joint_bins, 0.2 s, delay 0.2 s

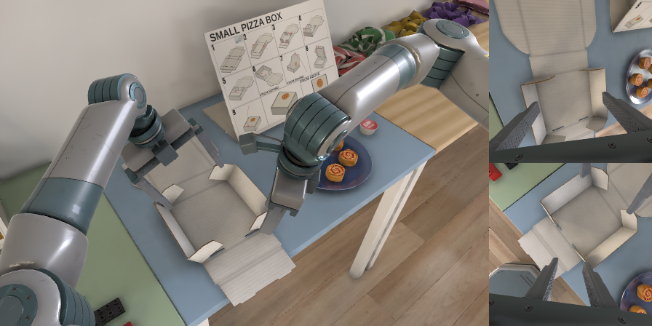R joints 98 13 -88 113 86 -88 59, 525 50 851, 21 7 -98, 65 -76 8, 50. L joints 91 31 -82 77 108 -86 43, 692 124 847, -9 -37 -92, -4 -92 38, 128. Torso joints 518. Base. Camera 219 349 1421, 56 -43 -71, -60 -80 1

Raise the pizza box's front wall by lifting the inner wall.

132 117 118 138 119 125 123 100 132 114 120 112 123 119 128 255 132 128 128 128
